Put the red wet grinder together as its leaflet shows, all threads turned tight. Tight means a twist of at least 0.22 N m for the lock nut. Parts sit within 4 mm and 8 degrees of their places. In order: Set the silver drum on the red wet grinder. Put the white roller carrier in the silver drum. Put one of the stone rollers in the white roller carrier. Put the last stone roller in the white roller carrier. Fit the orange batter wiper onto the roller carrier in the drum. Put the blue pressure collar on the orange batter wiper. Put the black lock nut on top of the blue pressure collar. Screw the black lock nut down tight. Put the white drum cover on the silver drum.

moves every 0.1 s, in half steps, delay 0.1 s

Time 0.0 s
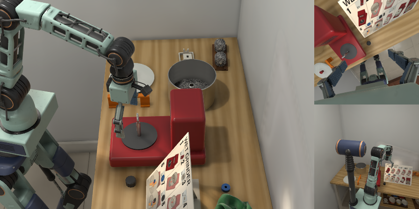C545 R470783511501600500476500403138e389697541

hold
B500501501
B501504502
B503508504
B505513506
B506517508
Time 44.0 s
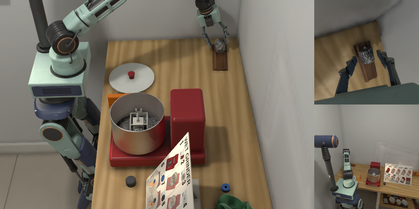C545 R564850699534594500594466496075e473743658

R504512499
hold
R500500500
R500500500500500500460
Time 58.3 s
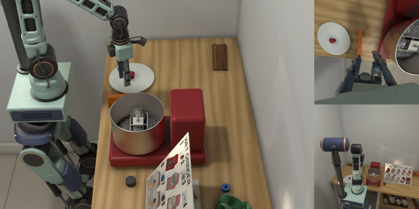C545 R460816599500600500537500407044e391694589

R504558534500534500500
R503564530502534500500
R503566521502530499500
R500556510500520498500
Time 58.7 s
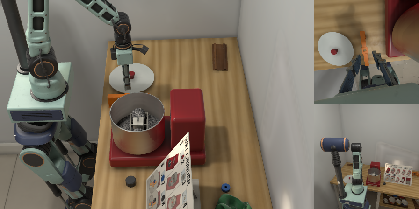C545 R461828607500600500511500401044e402695593

R499542504500510500500
R500522500
hold
hold
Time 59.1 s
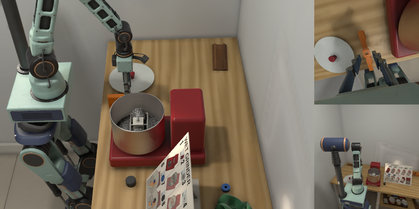C545 R461838608500600500502500400044e411697596

hold
hold
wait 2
R501500502
hold
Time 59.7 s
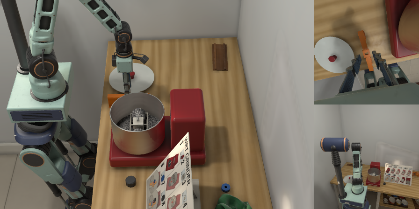C545 R461838608500600500502500400044e410697596

hold
hold
R498516500
R498534500
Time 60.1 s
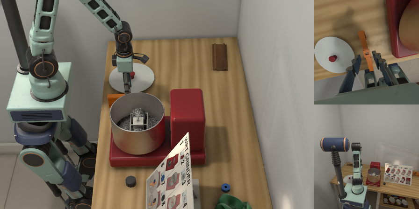C545 R462838609500600500502500400044e411697596

R499536498
R500526498
R498514500
hold
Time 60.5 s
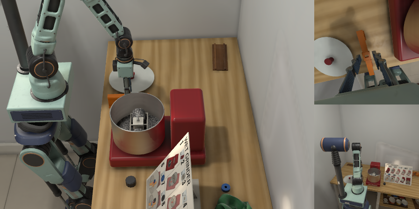C545 R461844608500600500502500400044e417699598

hold
R500500500500500498460
R502500500500500500460
R500500500500500500460
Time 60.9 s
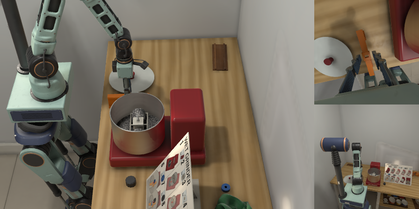C545 R461845608501600501502501400041e417700598

R500500500500500500463
hold
hold
hold
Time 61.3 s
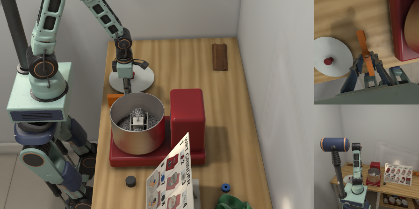C545 R461845608500600501502501400027e417700598

hold
R500478500
R502452499
R505424489
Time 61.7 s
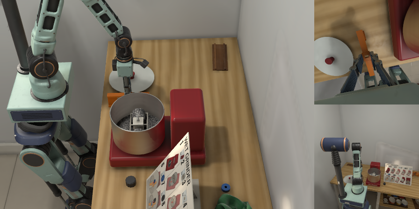C545 R461842608501600501502501400027e415699598

R508408475
R511400464
R513402456
R514406450
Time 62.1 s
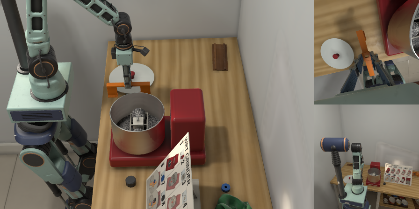C545 R463822603501600501502501400027e399695592

R518406445
R517408440
R518414436
R517420430
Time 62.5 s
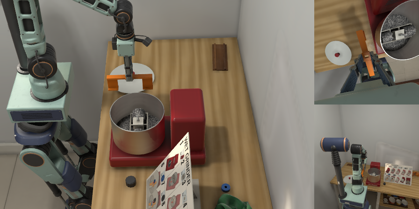C545 R466802591501600501502501400027e388694588

R517424422
R519434416
R521444408
R521466400
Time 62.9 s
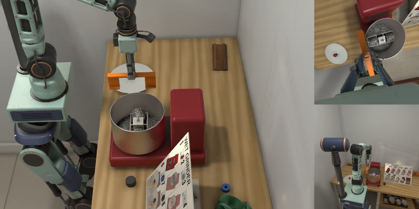C545 R470786574501600501502501400027e386694587

R519490398
R515520415498502500500
R511542441
R506546468
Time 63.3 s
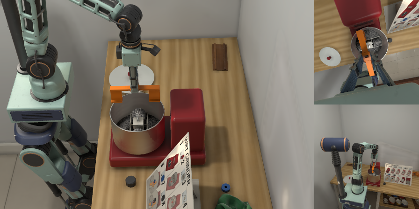C545 R474786554500600501501501400027e395694586

R500538490
R498522500
R500506502
hold
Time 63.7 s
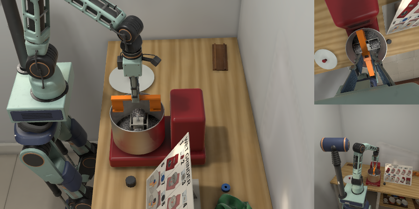C545 R475793551501600500501500400027e399695585

hold
R501518502
R501536502500498502500
R500554500
R500560500500500500500
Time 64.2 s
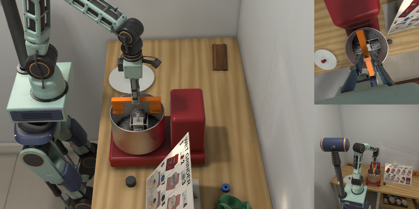C545 R475796552500600500502500400027e401695585

R500556500
R500546500
R500536500
R498528500
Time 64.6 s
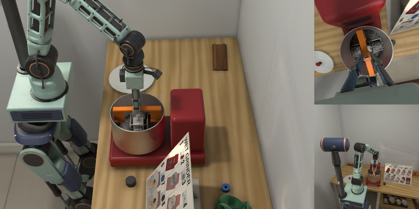C545 R475808552500600500502500400027e406696585

R500524500
R500526500
R500534500
R500540500
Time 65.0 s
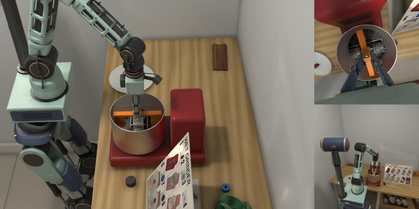C545 R475814552500600500502500400027e410697585

R500536500
R498526500
R498512500
hold
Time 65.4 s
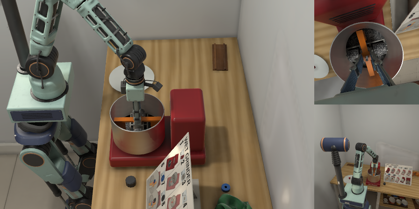C545 R475822552500600500502500400027e414698585

hold
R502500500500500500513
hold
R500500500
